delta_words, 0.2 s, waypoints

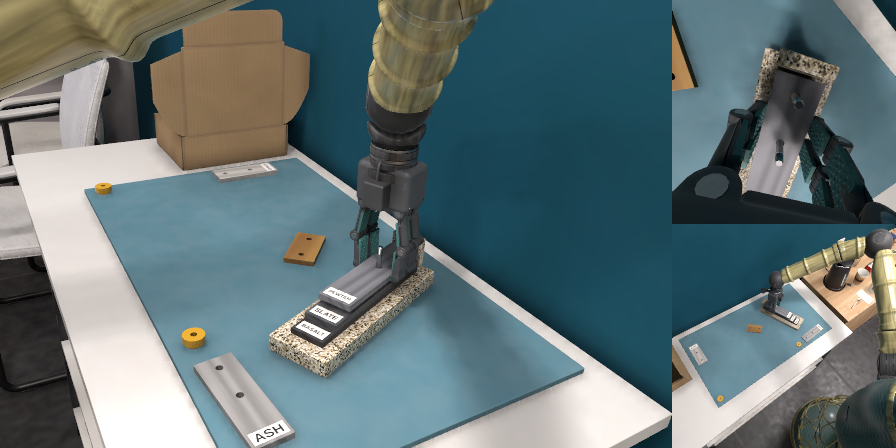R 92 438 779, 1 100 0, 81 0 -58, 50. Base. Camera 515, 2 45 89, 100 -5 0

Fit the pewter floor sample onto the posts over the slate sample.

R left 1 down 5 tipaway 0 open 17 B500500500
